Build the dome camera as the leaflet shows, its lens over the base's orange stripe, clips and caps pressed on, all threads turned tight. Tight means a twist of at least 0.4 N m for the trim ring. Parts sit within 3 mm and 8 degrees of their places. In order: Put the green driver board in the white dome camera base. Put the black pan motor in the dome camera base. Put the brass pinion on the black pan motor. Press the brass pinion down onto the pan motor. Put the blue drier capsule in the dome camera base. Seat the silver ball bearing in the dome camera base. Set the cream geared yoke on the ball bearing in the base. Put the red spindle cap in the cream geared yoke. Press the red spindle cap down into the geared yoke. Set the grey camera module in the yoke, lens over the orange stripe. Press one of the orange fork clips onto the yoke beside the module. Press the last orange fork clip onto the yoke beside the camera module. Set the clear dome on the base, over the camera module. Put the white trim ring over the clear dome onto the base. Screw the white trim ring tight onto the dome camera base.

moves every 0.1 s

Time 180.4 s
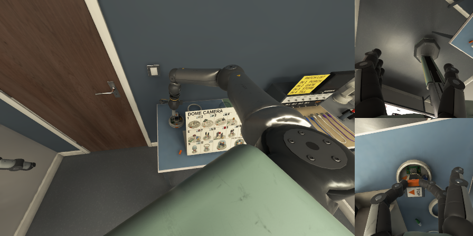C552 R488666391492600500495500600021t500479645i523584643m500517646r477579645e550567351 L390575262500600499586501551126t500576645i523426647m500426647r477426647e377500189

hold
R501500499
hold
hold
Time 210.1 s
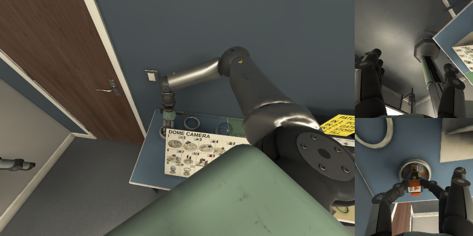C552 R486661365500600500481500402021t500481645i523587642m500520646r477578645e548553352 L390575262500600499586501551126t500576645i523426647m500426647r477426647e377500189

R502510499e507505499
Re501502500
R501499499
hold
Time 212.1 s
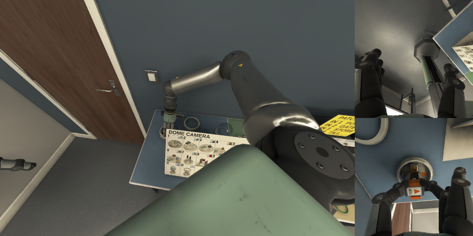C552 R484666365496600500481499402021t500481645i523587641m500520646r477578645e550555352 L390575262500600499586501551126t500576645i523426647m500426647r477426647e376500189

R501504500t500524488i500503498m500464480r500502499
R500505499t500529485m500458474
R500506499m500458474r500499500
R500506499i500501499
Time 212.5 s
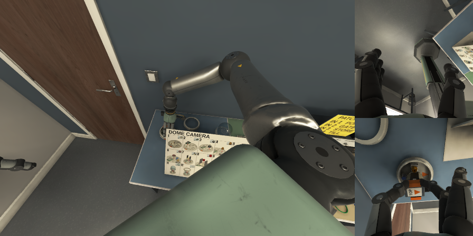C552 R484667365495600501481500402019t500482644i523588641m500519645r477579644e549556352 L390575262500600499586501551126t500576645i523426647m500426647r477426647e376500190

Rm500458475
hold
hold
R500503499t500515494i500503498m500476490
R500502499t500499500i500502499m500499500
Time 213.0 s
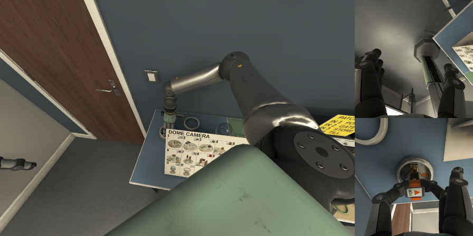C552 R484667365495600500481499402020t500482644i523584643m500520645r477578645e549556352 L390575262500600499586501551126t500576645i523426647m500426647r477426647e376500190

R500501499m500500501
R500500499m500500501
Rt500499500m500500499
R500498499t500498500i500501499m500500499r500502499
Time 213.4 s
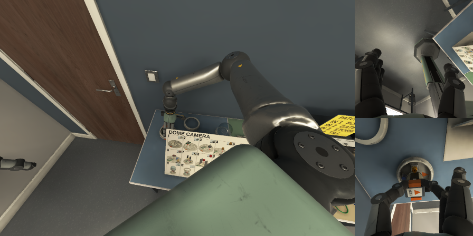C552 R484667365496600500481499402024t500480644i523586642m500522646r477578645e549556352 L390575262500600499586501551126t500576645i523426647m500426647r477426647e376500189

R501497498t500493500i500503498m500504499r500505498
R501495499t500488500i500510493m500509500r500514492
R500490499t500483501i500510493m500513501r500517490
R502484500500501500500t500485501i500513490m500513501r500516490
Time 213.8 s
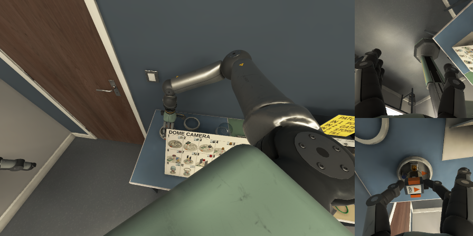C552 R484664365495600500481499402045t500468645i523593637m500531646r477592637e550555352 L390575262500600499586501551126t500576645i523426647m500426647r477426647e377500189

R513480503500503500500t500487501m500513501r500512491
R526480505499506500500t500489500i500508494m500512500r500507494
R540484509499510500500t500488500i500505495m500512500r500504496
R551491512500512499500t500488500m500512500e541494493
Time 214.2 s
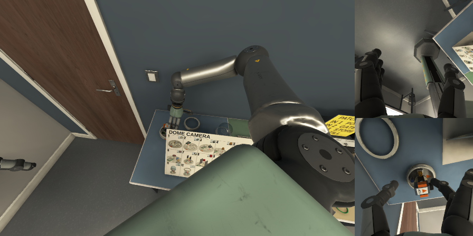C552 R497657368496600500470499405072t500455645i523601631m500545647r477601630e562551351 L390575262500600499586501551126t500576645i523426647m500426647r477426647e377500189

R555495513500514499500t500487500i500502498m500512500r500502499e541494490
R555496512500514499500t500487500i500502498m500512500
R555496509500513499500t500487500m500512500
R556495508500514499500t500487500i500504496m500512500
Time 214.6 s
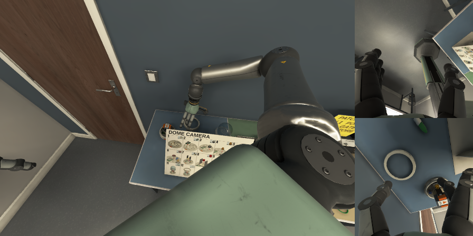C552 R521655374497600501451499413100t500441645i523599633m500559647r477603629e580549344 L390575262500600499586501551126t500576645i523426647m500426647r477426647e376500189

R555496503499514499500t500488500i500504496m500512500
R555496499499513499500t500490500i500504496m500507500
R556496495500513499500
R555496491500514499500
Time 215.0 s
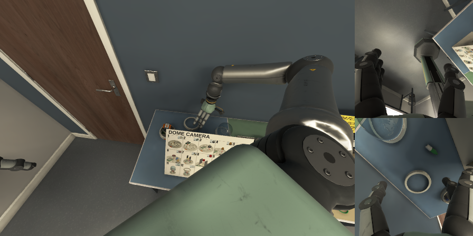C552 R546654373498600501434499425120t500431645i523599633m500569647r477603629e599551334 L390575262500600499586501551126t500576645i523426647m500426647r477426647e376500189

R553496486500514499500
R552496482500513499500
R552497481499513499500i500504496
R551498481499513499500
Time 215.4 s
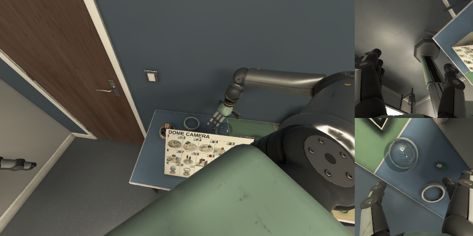C552 R569653367499600500420499440121t500430645i523598633m500568647r477603629e614555318 L390575262500600499586501551126t500576645i523426647m500426647r477426647e376500189

R542502484499511499500
R531505487500508499500
R517503493500505499500i500504496
R505500497
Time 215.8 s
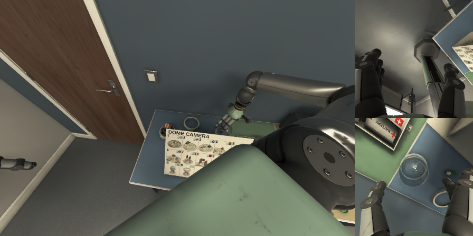C552 R580654363499600500414499450121t500429645i523598633m500568647r477603629e621557307 L390575262500600499586501551126t500576645i523426647m500426647r477426647e376500190

R499499499500500500500
hold
R499501499i500504496
R498514503
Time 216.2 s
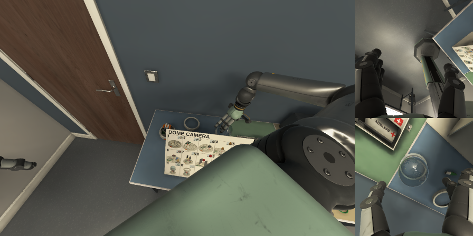C552 R580655363499600500414499449121t500429645i523598633m500568647r477603629e621557307 L390575262500600499586501551126t500576645i523426647m500426647r477426647e376500190

R496528507501499499500
R497537505
R499539502i500504496
R500532499
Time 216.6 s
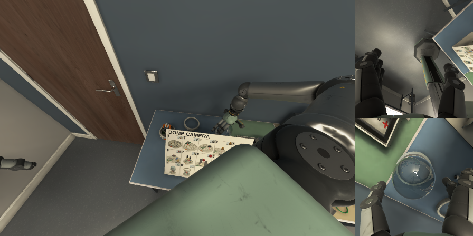C552 R579670365500600500414500449121t500429645i523598634m500568647r477603629e616556315 L390575262500600499586501551126t500576645i523426647m500426647r477426647e376500189

R500521498
R501509498
Ri500504496
hold
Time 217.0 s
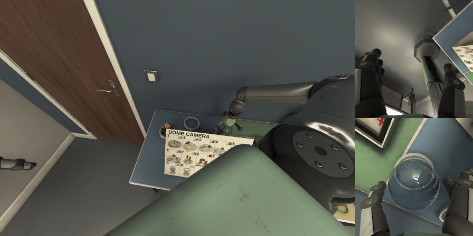C552 R579676365500600500414500449121t500429645i523597634m500568647r477603629e614557318 L390575262500600499586501551126t500576645i523426647m500426647r477426647e376500189

hold
hold
Ri500504497
R499499499
R498498499
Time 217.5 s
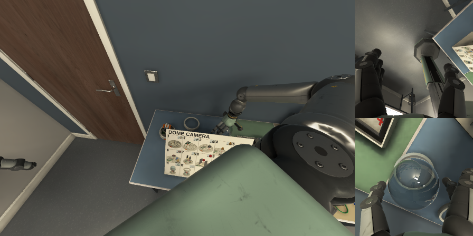C552 R579676365500600500414500449121t500429645i523598633m500568647r477603629e614557318 L390575262500600499586501551126t500576645i523426647m500426647r477426647e376500189

Ri500504496
hold
Ri500504497
hold
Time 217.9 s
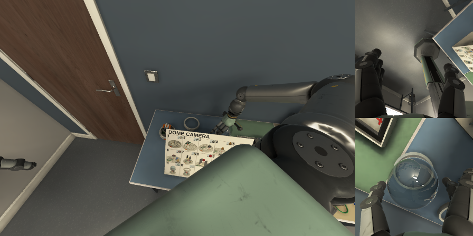C552 R579675365500600500414500449121t500429645i523599632m500568647r477603629e614557318 L390575262500600499586501551126t500576645i523426647m500426647r477426647e376500189

R500500498t500503500i500503497m500497500
R501501498500501500500t500505500m500496500
Rm500496500
Rt500503499m500496499
Rt500502499m500496499
Rt500502500m500496500
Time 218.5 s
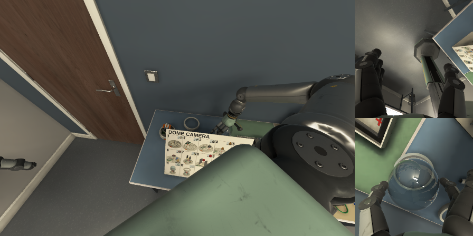C552 R579676365500600500414500449110t500435645i523602629m500563647r477603629e614557318 L390575262500600499586501551126t500576645i523426647m500426647r477426647e376500189

Rt500503500m500495500
Rt500503500m500494500
Rt500504500
Rt500504500m500495500
Rm500494500
Rt500503500m500499501
Rm500494501
Rt500507501i500495504m500487501r500497503
Rt500511501i500494505m500480500r500493506
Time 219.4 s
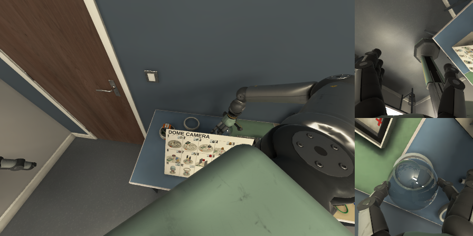C552 R579676365500600500414500449096t500440645i523600631m500554647r477601630e614557318 L390575262500600499586501551126t500576645i523426647m500426647r477426647e376500189

Ri500494505r500492506
Rt500513501i500494505m500481499r500493506
R500495498i500494505r500494505
R500480498i500493505r500493504
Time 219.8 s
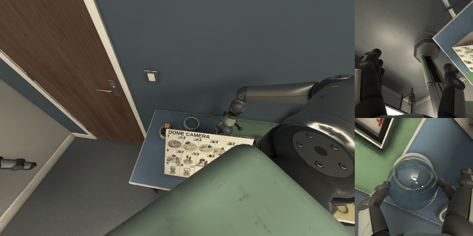C552 R579675365500600500414500449095t500440645i523594636m500553647r477594636e614557318 L390575262500600499586501551126t500576645i523426647m500426647r477426647e376500189

R499464499i500493504m500481500
R497453500500498500500i500493504r500497502
R492449501499495500500i500493504
R482451504499492500500i500493504
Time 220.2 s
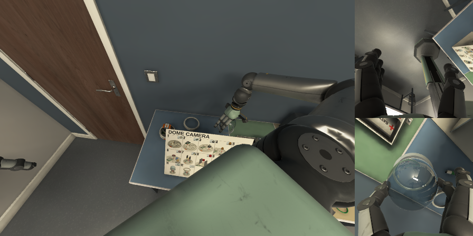C552 R577654366500600500417500445095t500440645i523585642m500553647r477586642e618556312 L390575262500600499586501551126t500576645i523426647m500426647r477426647e376500190

R471458508499490500500
R460470512499489500500i500495502
R453480515500489500500
R449490515500489500500i500497501
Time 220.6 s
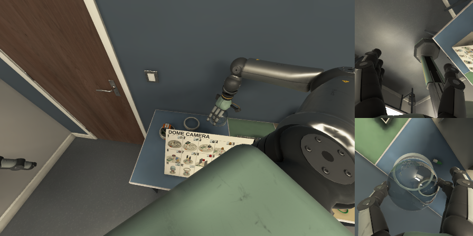C552 R559643371500600500427500432095t500441645i523579644m500553647r477587642e612553321 L390575262500600499586501551126t500576645i523426647m500426647r477426647e376500190

R449496513500489500500
R449498511500489500500e462491534 Le500500501
R447498508500489500500e460487532
R447498505500489500500e459488529
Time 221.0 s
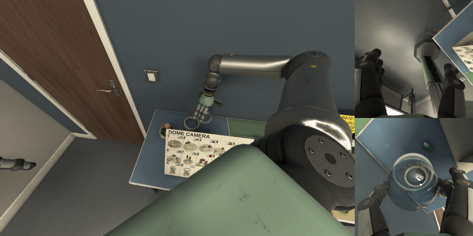C552 R536642376500600499440500420095t500440645i523578645m500553647r477587642e596549335 L390575262500600499586501551126t500576645i523426647m500426647r477426647e376500189

R447499501500489500500e457492526
R446499497500489501500e457489522
R447499493500488501500e455487519
R448498491500488500500
